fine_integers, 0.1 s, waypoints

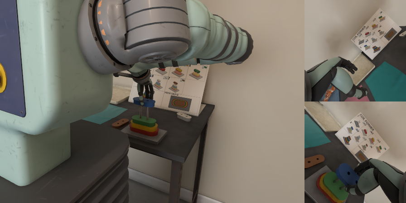R 418 -41 147, 3 -1 -100, 100 1 3, 30, tips 13 18 104, 17 60 105, 3 60 106. L 450 303 331, 0 -1 -100, -100 0 0, 52, tips 13 -7 104, 18 -72 106, 4 -72 105. Base. Camera -226 -372 407, 85 40 -34, 44 -90 3
41754,-4084,14668,21931,22055,195,3007,1288,1763,10447,1735,6018,10495,295,6043,10555,45020,30310,33057,22173,-22172,70,5226,1276,-691,10449,1767,-7197,10578,375,-7158,10536,0,0,0

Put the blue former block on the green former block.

41754,-4084,13668,21927,22070,197,1571,1411,3295,10054,1706,4917,10222,346,5393,10327,45051,30367,33032,22177,-22176,63,5220,1282,-659,10450,1767,-7182,10578,379,-7174,10539,-26,-4,-11
